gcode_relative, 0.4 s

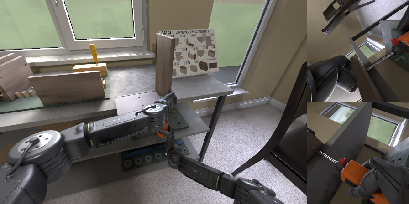R 627 -200 594, 71 61 36, 63 -78 8, 26, tips 11 11 105, 17 55 106, 4 43 100, -11 41 96, -25 49 90. L 616 -212 765, 98 0 -19, 0 100 -1, 9, tips 8 -26 104, 17 -47 105, 7 -48 105, -10 -48 102, -25 -48 93. Base. Head -16 34. Camera 136 -25 1087, 80 -22 -56, -27 -96 0

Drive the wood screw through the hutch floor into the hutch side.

T1 G91 G1 X0.0 Y-0.3 Z-16.5 A0.0 B0.0 C0.0 S10.9
T2 G91 G1 X0.0 Y-1.1 Z4.4 A0.0 B0.0 C0.0 S0.0
